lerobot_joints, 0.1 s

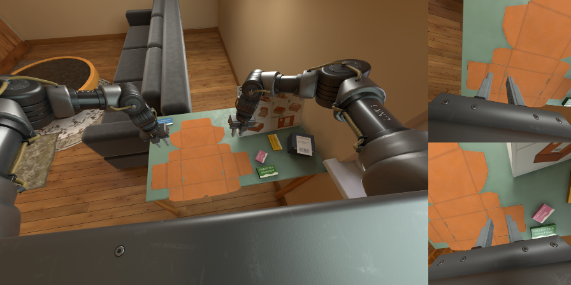R joints 81 22 -106 81 -65 -2 -34, 551 -167 163, -1 9 -100, 6 -99 -9, 29. L joints 84 27 -113 90 -59 -3 -24, 529 197 163, 0 -10 -100, 6 -99 10, 30. Torso joints 874. Base. Head -6 58. Camera 119 -7 795, 53 -5 -85, -10 -99 0
{"right_j1.pos": 80.8, "right_j2.pos": 21.6, "right_j3.pos": -106.4, "right_j4.pos": 81.2, "right_j5.pos": -64.7, "right_j6.pos": -2.4, "right_j7.pos": -33.8, "right_grip.pos": 26, "left_j1.pos": 84.0, "left_j2.pos": 26.5, "left_j3.pos": -113.1, "left_j4.pos": 90.0, "left_j5.pos": -59.0, "left_j6.pos": -3.0, "left_j7.pos": -23.5, "left_grip.pos": 27, "t1.pos": 874.2, "forward.pos": 0.0, "left.pos": 0.0, "turn_left.pos": 0.0, "pan.pos": -5.9, "tilt.pos": 58.0}

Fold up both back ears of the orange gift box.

{"right_j1.pos": 80.8, "right_j2.pos": 21.7, "right_j3.pos": -106.0, "right_j4.pos": 81.4, "right_j5.pos": -65.0, "right_j6.pos": -2.6, "right_j7.pos": -33.9, "right_grip.pos": 26, "left_j1.pos": 84.0, "left_j2.pos": 26.7, "left_j3.pos": -112.8, "left_j4.pos": 90.2, "left_j5.pos": -59.4, "left_j6.pos": -3.1, "left_j7.pos": -23.5, "left_grip.pos": 27, "t1.pos": 849.0, "forward.pos": 0.3, "left.pos": 0.0, "turn_left.pos": 0.0, "pan.pos": -5.9, "tilt.pos": 58.0}
